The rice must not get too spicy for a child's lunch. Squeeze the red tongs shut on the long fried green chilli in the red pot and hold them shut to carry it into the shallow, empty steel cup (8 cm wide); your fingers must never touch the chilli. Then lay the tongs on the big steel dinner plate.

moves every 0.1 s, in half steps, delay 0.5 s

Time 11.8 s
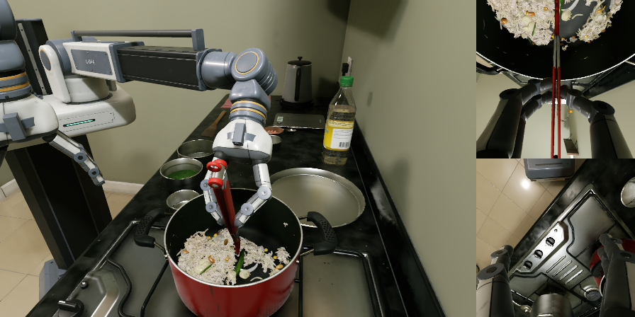C528 R424560340500600501584500554126t500425646i512574647m488574647e404503354 L497566329482570431597500474006t500513644i512489645m488491645e488524386

L496508502
L498508501t500496498i500503499m500503498
L498508501t500495498m500504498
L498506501t500494498i500504499
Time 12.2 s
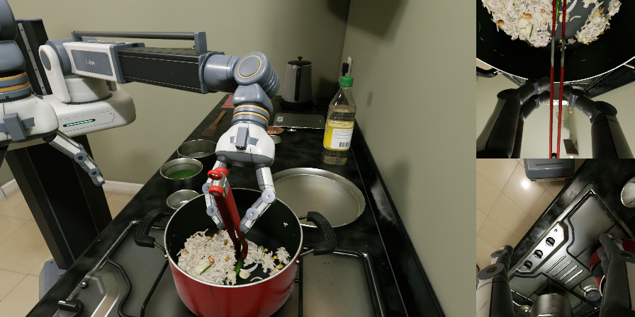C528 R424560340500600501584500554126t500425646i512574647m488574647e404503354 L498568328482570431597500474017t500519646i512484647m488485647e489525386

L496502502t500494498i500505498m500505498
Lt500498500i500501500m500501500
Lt500496499i500502500m500503499
L499500503
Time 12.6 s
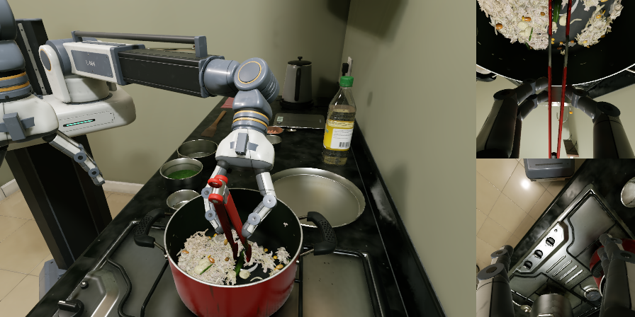C528 R424560340500600501584500554126t500425646i512574647m488574647e404503354 L498570328482570431597500474021t500521645i512482646m488483646e489527386

hold
Lt500493498i500505499m500506499
Lt500487495i500510497m500510497
Lt500484494i500512496m500512496
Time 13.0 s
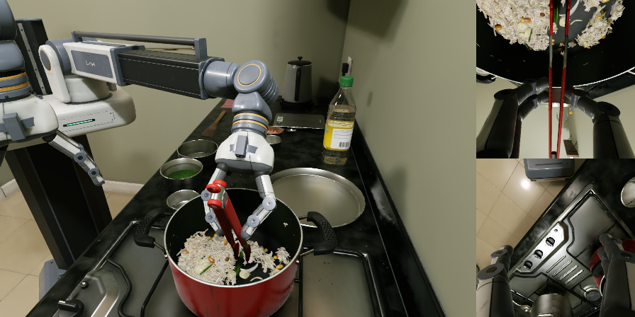C528 R424560340500600501584500554126t500425646i512574647m488574647e404503354 L498571328482570431597500474020t500520645i512483646m488484646e489528386

hold
Lt500486495i500511496m500511496
Li500512496m500512496
hold
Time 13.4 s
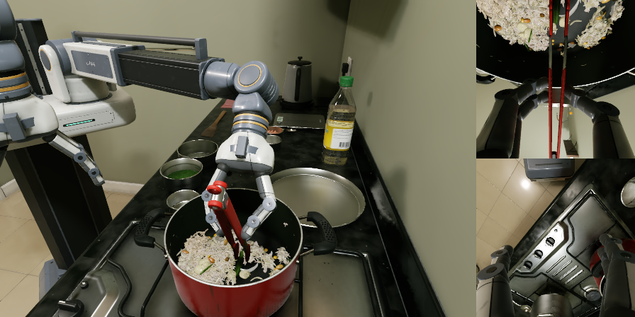C528 R424560340500600501584500554126t500425646i512574647m488574647e404503354 L498571328482570431597500474019t500520645i512483646m488484646e489528386

L498498501
hold
hold
L497496504
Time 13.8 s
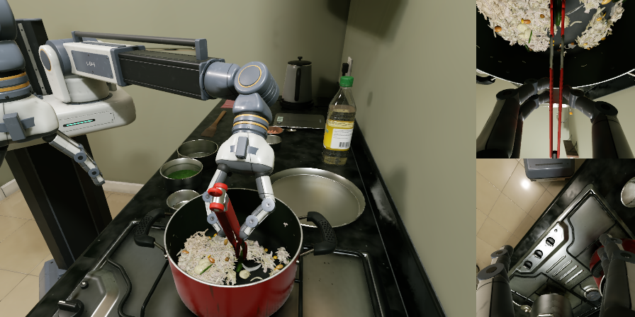C528 R424560340500600501584500554126t500425646i512574647m488574647e404503354 L498571328482570431597500474013t500516644i512485646m488486646e489528386

hold
hold
hold
hold
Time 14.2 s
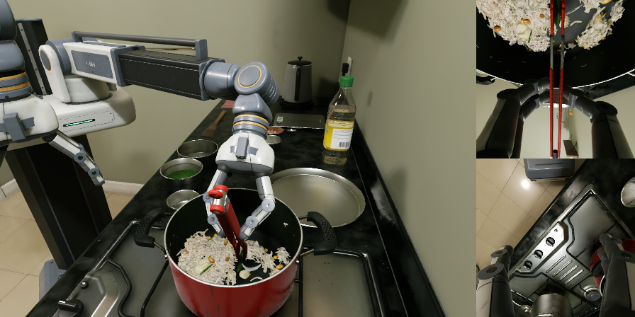C528 R424560340500600501584500554126t500425646i512574647m488574647e404503354 L498571328482570431597500474013t500517644i512486646m488487646e489529386

hold
hold
hold
L498494501
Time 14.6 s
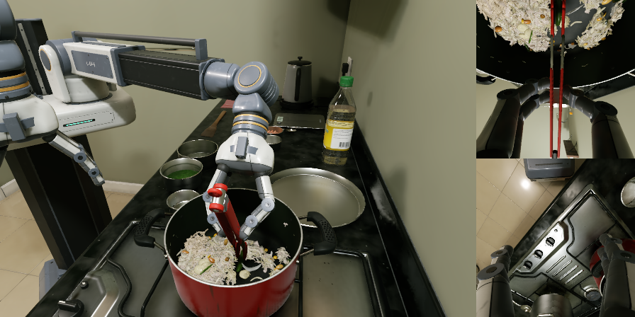C528 R424560340500600501584500554126t500425646i512574647m488574647e404503354 L498571328482570431597500474013t500517644i512486646m488487646e489528386

L497478504501498502500
L496454506504496503500
R496496502 L496426513511494503500
L492406524516490505500
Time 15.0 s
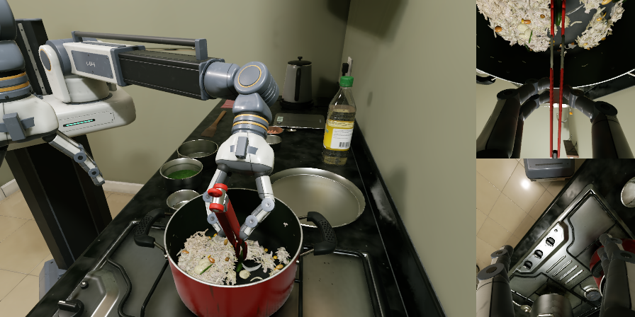C528 R424560340500600501584500554126t500425646i512574647m488574647e404503354 L498571328482570431597500474013t500517644i512486646m488487646e489528386

L490398537524482508500
L487398545532474510500
L485406550537470510500
L485418553539466509500
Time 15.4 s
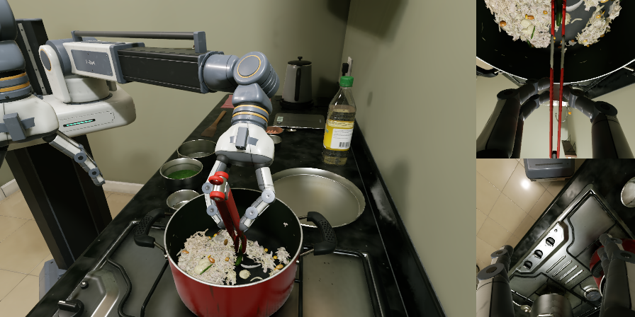C528 R424560340500600501584500554126t500425646i512574647m488574647e404503354 L498566329482571432597502476013t500517644i512486646m488487646e488525386

L483432554539462509500
L483442554537456506500
L482458557535452502500
L479474556532450501500
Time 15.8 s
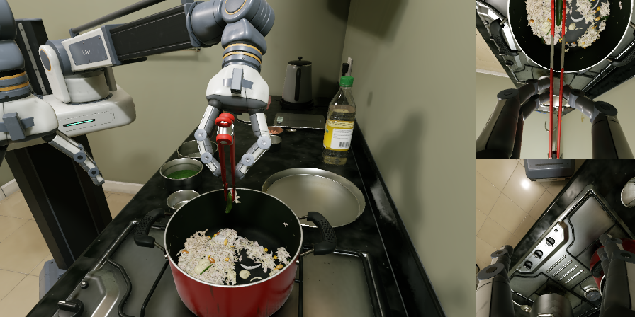C528 R424560340500600501584500554126t500425646i512574647m488574647e404503354 L496547337486582444599511491013t500517644i512486646m488487646e485504387

L478494554527448500500
L479510551522446495500
L478528549518444491500
L477538548515444490500
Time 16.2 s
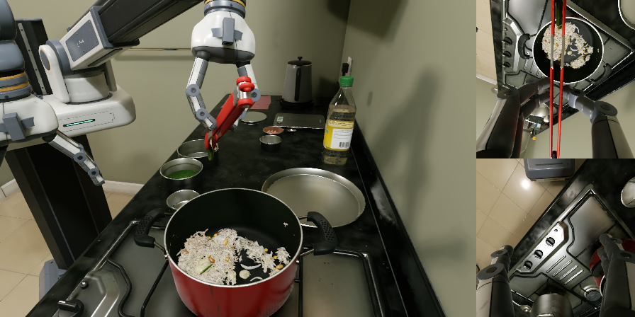C528 R424560340500600501584500554126t500425646i512574647m488574647e404503354 L494535347494592461597514518013t500517645i512486646m488487646e479486386

L478544549511444487500
L477544548509444486500
L478542549508444485500
L480540549507446483500
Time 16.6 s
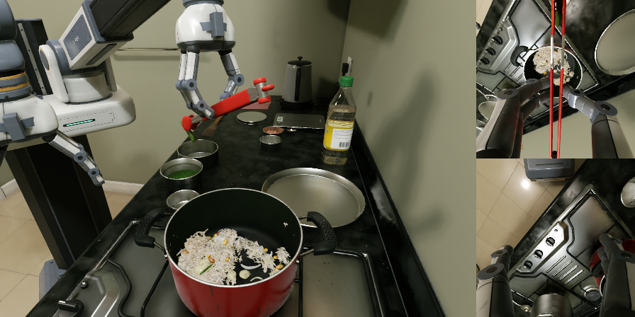C528 R424560340500600501584500554126t500425646i512574647m488574647e404503354 L490534360507598481581505558013t500517645i512486646m488487646e469482387

L479536547506448481500
L480532544504452482500
L483524538503460485500
L488516529503470487500
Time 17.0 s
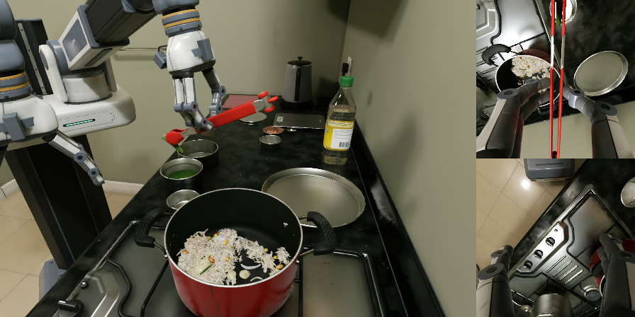C528 R424560340500600501584500554126t500425646i512574647m488574647e404503354 L486544370521598494552494585013t500517645i512486646m488487646e458490390

L493508517501482493500
L495500507
hold
hold
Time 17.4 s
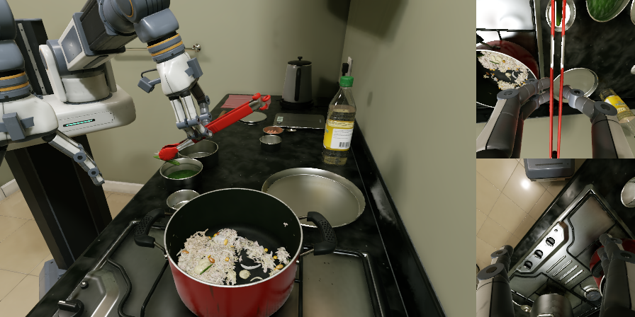C528 R423560340500600501584500554126t500425646i512574647m488574647e404503354 L483552379533594507518486597013t500517645i512486646m488487646e447499392

hold
hold
hold
hold
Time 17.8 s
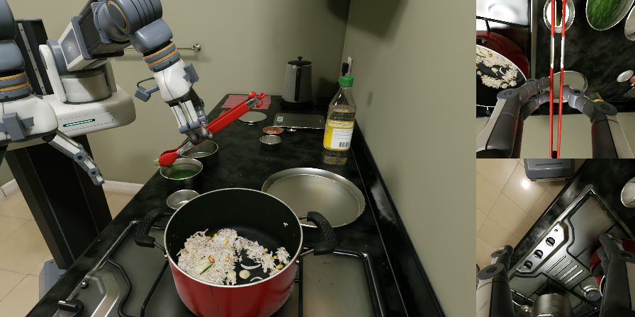C528 R424560340500600501584500554126t500425646i512574647m488574647e404503354 L482554382536593512506485599013t500517645i512486646m488487646e444503393

hold
hold
hold
hold
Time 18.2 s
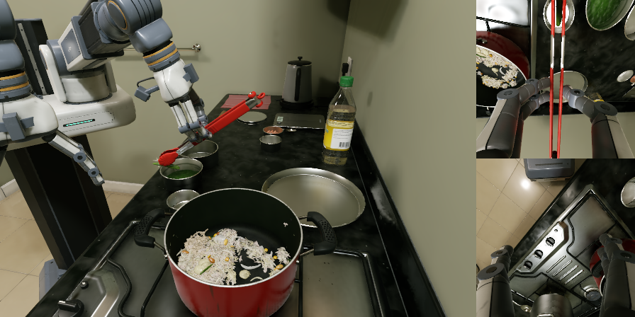C528 R424560340500600501584500554126t500425646i512574647m488574647e404503354 L482554382536593512506485599013t500517645i512486646m488487646e444503393

hold
hold
hold
hold
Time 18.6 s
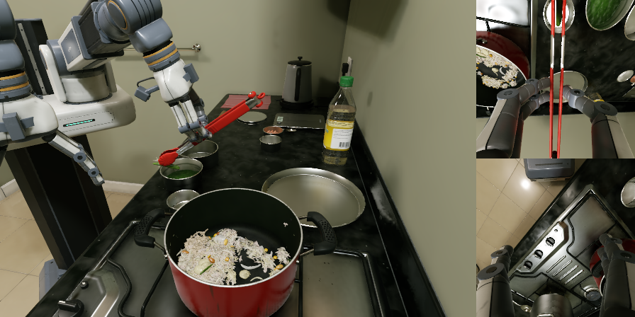C528 R424560340500600501584500554126t500425646i512574647m488574647e404503354 L482554382536593512506485599013t500517645i512486646m488487646e444503393

L495506512499490494500
L490516521501478488500
L485526532498468483500
L484532540498460479500
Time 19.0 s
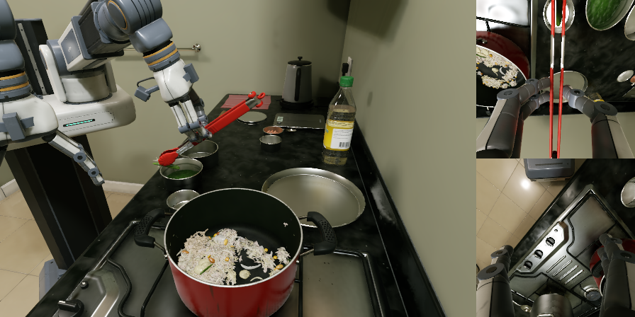C528 R424560340500600501584500554126t500425646i512574647m488574647e404503354 L482554382536593512506485599013t500517645i512486646m488487646e444503393

L482540548495456473500
L480548549494454471500
L482552548493456472500
L485556541493462474500
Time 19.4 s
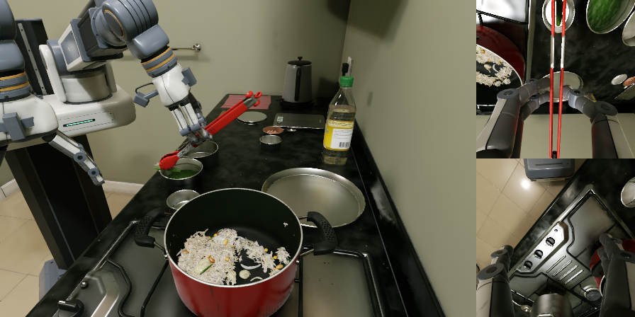C528 R424560340500600501584500554126t500425646i512574647m488574647e404503354 L481556385539591516496485599013t500517645i512486646m488487646e442505394

L489560526495476482500
L491562514497488490500
L496550506
L497536504
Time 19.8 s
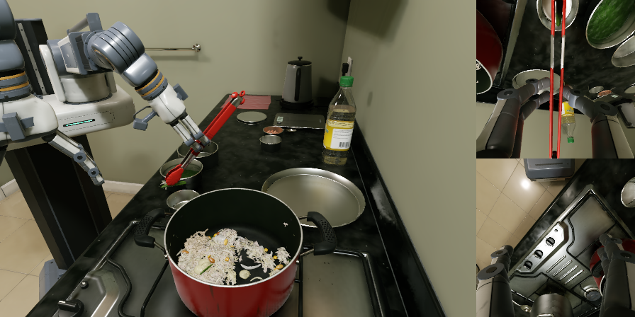C528 R423560340500600501584500554126t500425646i512574647m488574647e404503354 L478565394549583526463492593013t500517645i512486646m488487646e434516397

L496516502
hold
L498496501
hold
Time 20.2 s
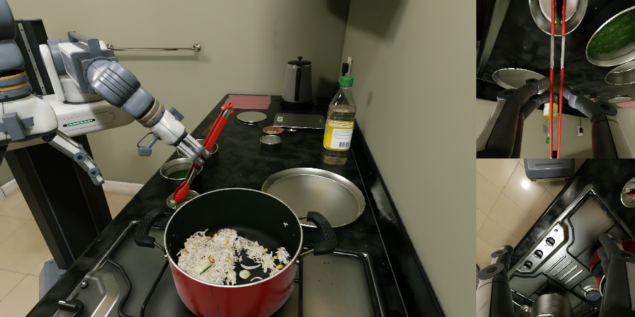C528 R423560340500600501584500554126t500425646i512574647m488574647e404503354 L477578399554578532449500586013t500517645i512486646m488487646e429528400

L498498501500498500500t500488495i500511495m500510496
L498498501t500494498i500505498m500505498
Lt500501500i500499500m500499500
Lt500502500i500498500m500498500
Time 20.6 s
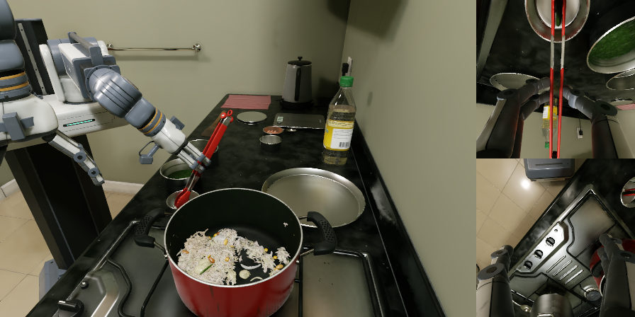C528 R423560340500600501584500554126t500425646i512574647m488574647e404503354 L477582399554578532449500586013t500517645i512486646m488487646e429532400

Lt500502500i500498500m500498500
hold
Lt500498499
Lt500497499
Lt500496498i500503499
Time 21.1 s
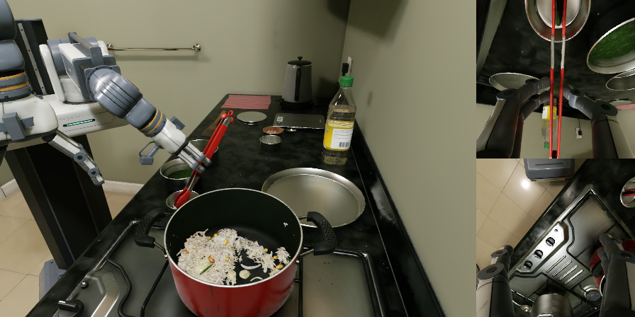C528 R423560340500600501584500554126t500425646i512574647m488574647e404503354 L477582399553578532449500586015t500518645i512485646m488486646e429533400

Lt500495498m500503499
Li500504499
Lt500494499
L499480503498500501500t500497499i500503499
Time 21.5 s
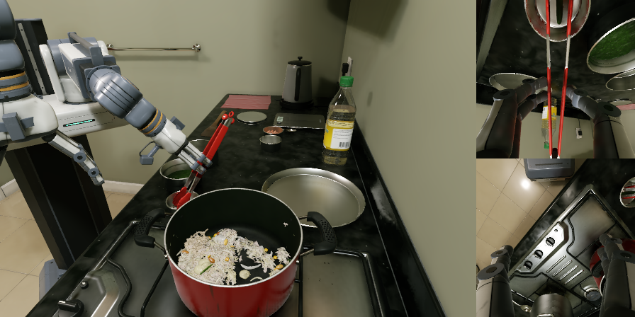C528 R423560340500600501584500554126t500425646i512574647m488574647e404503354 L477582399553578532449500586024t500523646i512481647m488482647e429533400

L501448502496500502500t500495499i500505499m500505499
L510416502491496505500t500494498i500506498m500507498
L521392502486494507500
L538384503477488512500t500493498
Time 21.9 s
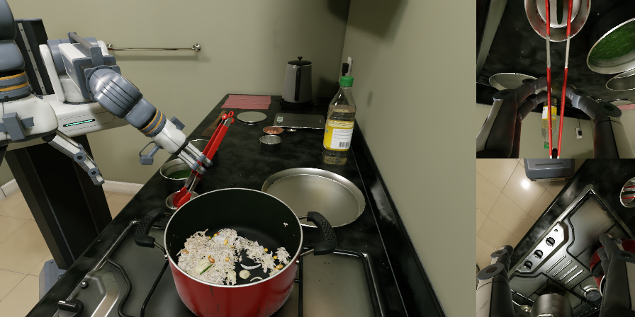C528 R423560340500600501584500554126t500425646i512574647m488574647e404503354 L477582399553578532449500586023t500522645i512481647m488482647e429533400

L549390504466484517500
L561408505459478521500i500504499
L566430506455472521500m500505498
L564460507453466518500
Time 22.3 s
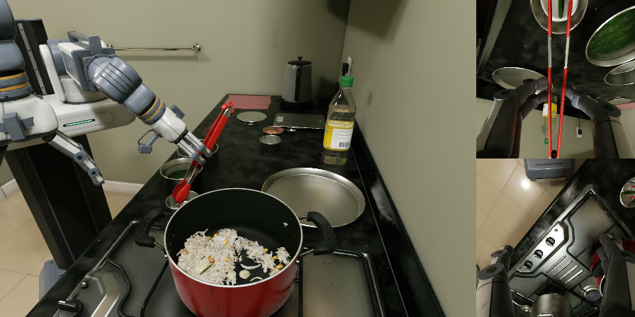C528 R423560340500600501584500554126t500425646i512574647m488574647e404503354 L477576399552579531449501586022t500521645i512482646m488483647e430525401

L561490509453462513500
L559512510455458512500
L560526512459456512500
L565532512462454513500
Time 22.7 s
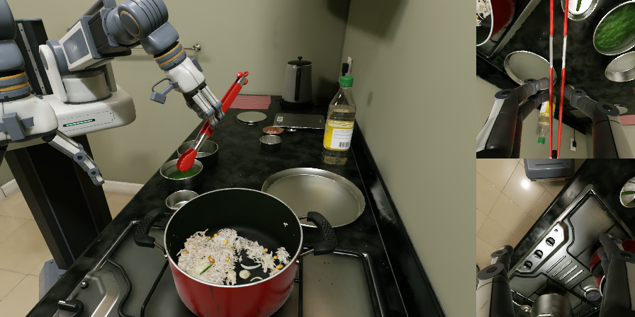C528 R423560340500600501584500554126t500425646i512574647m488574647e404503354 L485554399542589519440511579018t500519645i512484646m488485646e445503406

L569534512465452516500
L573536512469452518500
L578542512474450520500
L578554512480452522500
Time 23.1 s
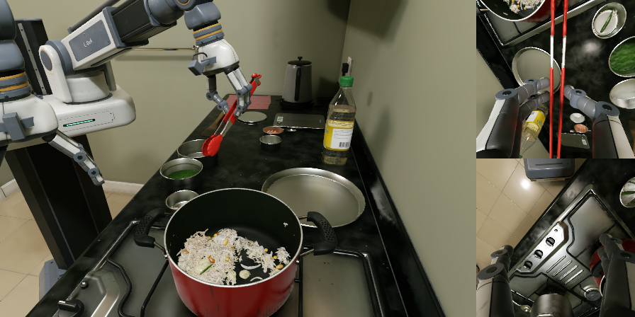C528 R424560340500600501584500554126t500425646i512574647m488574647e404503354 L500549400527596494419526552017t500519645i512485646m488486646e462497417

L576568512486452521500
L572580513492454520500
L565590514498458519500
L558598513504462516500
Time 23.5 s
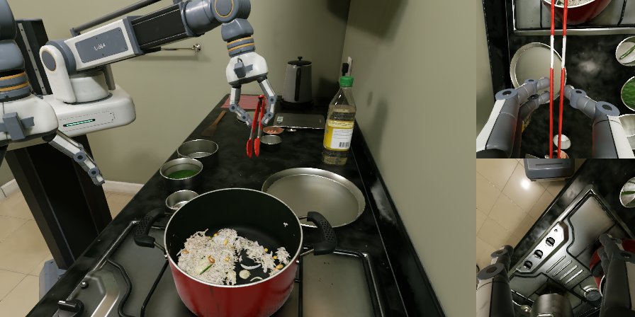C528 R424560340500600501584500554126t500425646i512574647m488574647e404503354 L512556402522595480406526520016t500519645i512485646m488486646e478504425

L551602512505466513500
L539598511505474509500
L527586509505482506500
L513566504504488503500
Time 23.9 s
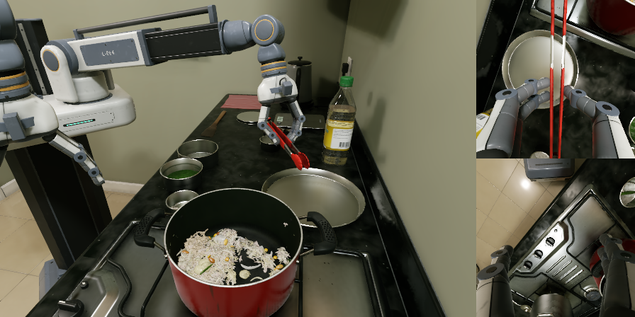C528 R424560340500600501584500554126t500425646i512574647m488574647e404503354 L530571404515596475403510480016t500519644i512485646m488486646e497515428

L505546502
L501526502
L498510501
hold
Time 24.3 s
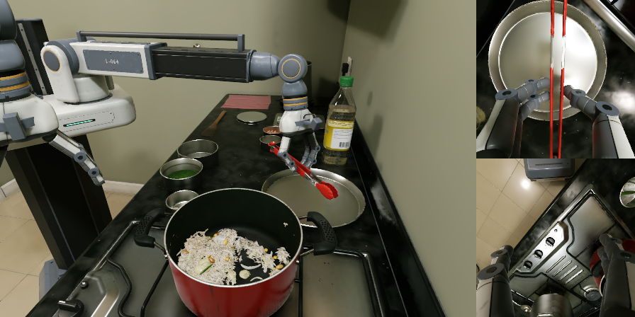C528 R424560340500600501584500554126t500425646i512574647m488574647e404503354 L541592407510597480410500457016t500519644i512485646m488486646e510532427

hold
L498494501
Lt500497499i500502500m500502500
Lt500501500i500501500m500501500
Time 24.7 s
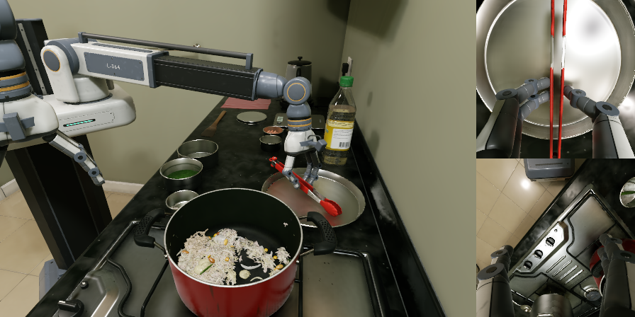C528 R424560340500600501584500554126t500425646i512574647m488574647e404503354 L543604407509598482412500453016t500519644i512485646m488486646e513541426

Lt500502500i500499500m500499500
Lt500502500i500498500m500498500
Lt500501499i500497499m500497499
Lt500505499i500492499m500491499
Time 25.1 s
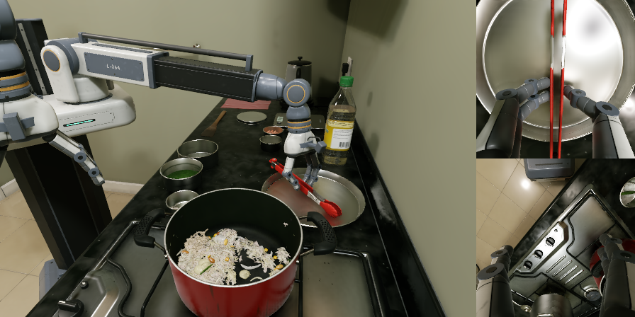C528 R424560340500600501584500554126t500425646i512574647m488574647e404503354 L543604407510598482412500453016t500519644i512485646m488486646e513542426

Lt500515499i500482499m500480499
Lt500525499i500473499m500470499
Lt500531498i500468497m500469498
Lt500516500i500483500m500483500
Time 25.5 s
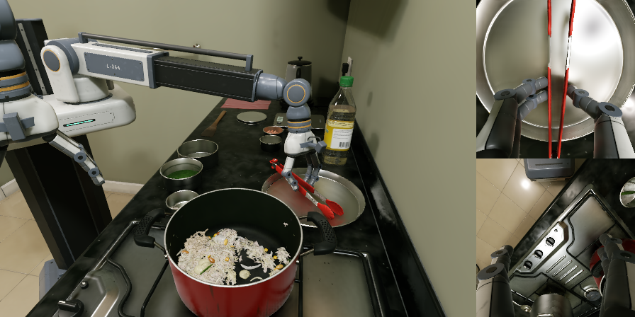C528 R424560340500600501584500554126t500425646i512574647m488574647e404503354 L543604407510598482412500453025t500524645i512481647m488483647e513542426

Lt500503500i500495500m500495500
Lt500495501i500503501m500502501
hold
hold
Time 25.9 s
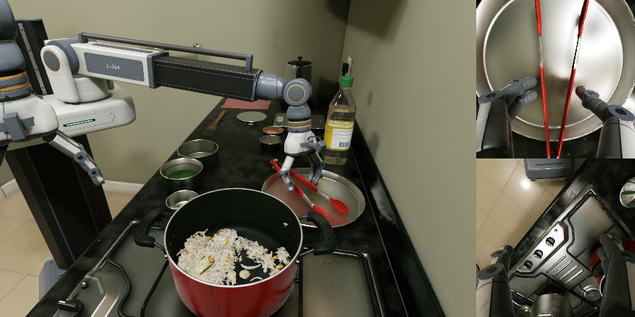C528 R424560340500600501584500554126t500425646i512574647m488574647e404503354 L543604407510598482412500453068t500544645i512459646m488458646e513542426

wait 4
L498498501
hold
hold
hold
L496482502
L494458501
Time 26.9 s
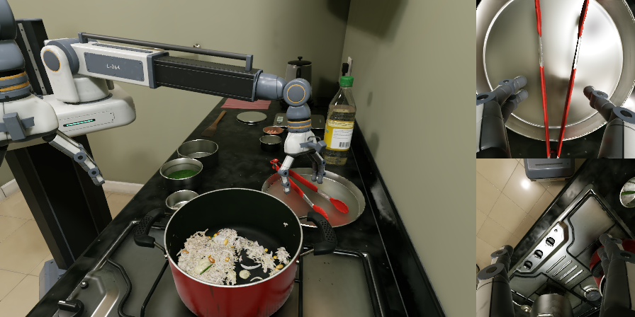C528 R424560340500600501584500554126t500425646i512574647m488574647e404503354 L543604407510598482412500453086t500552645i512449646m488449646e513542426

L485426506501500502500
L470400511503500501500
L455390518503500501500
L441394521504500503500
L439412525504500503500
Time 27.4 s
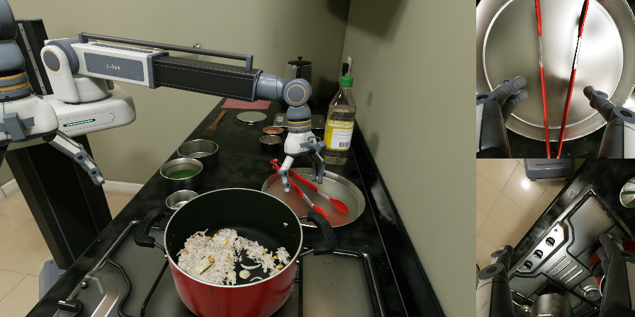C528 R424560340500600501584500554126t500425646i512574647m488574647e404503354 L543604407510598482412500453086t500552645i512449646m488449646e513541426

L444432522504500503500
L459456517
hold
L495494503
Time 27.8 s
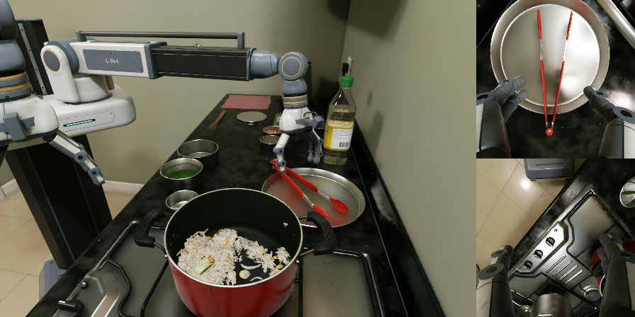C528 R424560340500600501584500554126t500425646i512574647m488574647e404503354 L538586409509598483412500453086t500552645i512449646m488449646e508526427

hold
L498496501
hold
hold
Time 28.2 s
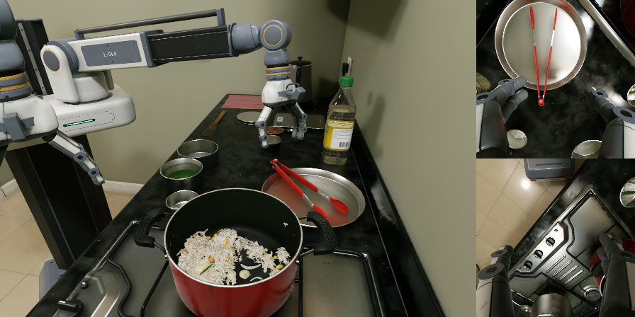C528 R424560340500600501584500554126t500425646i512574647m488574647e404503354 L527572413508599485412500452086t500552645i512449646m488449646e498514430

hold
hold
hold
hold
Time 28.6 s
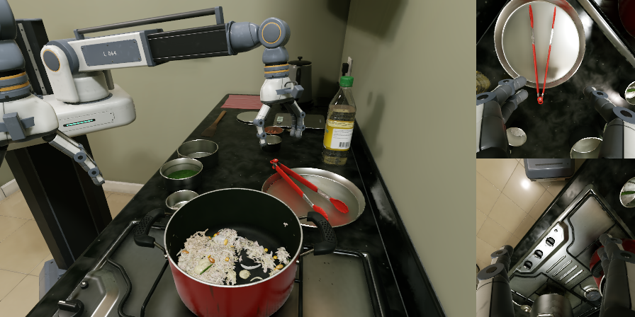C528 R424560340500600501584500554126t500425646i512574647m488574647e404503354 L527572414508599486412500452086t500552645i512449646m488449646e498514430

hold
hold
hold
hold
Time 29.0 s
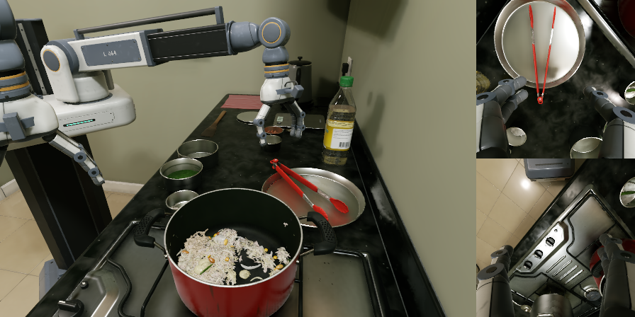C528 R424560340500600501584500554126t500425646i512574647m488574647e404503354 L527572414508599486412500452086t500552645i512449646m488449646e498514430

hold
hold
hold
hold
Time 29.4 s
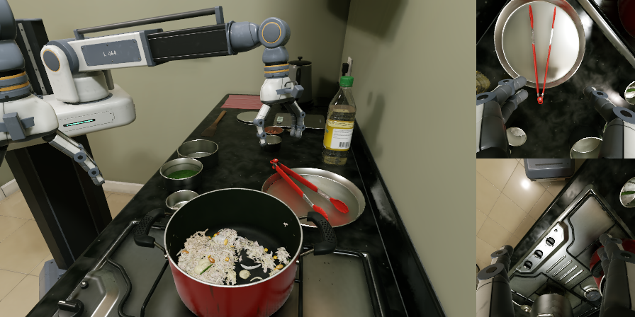C528 R424560340500600501584500554126t500425646i512574647m488574647e404503354 L527572414508599486412500452086t500552645i512449646m488449646e498514430

done
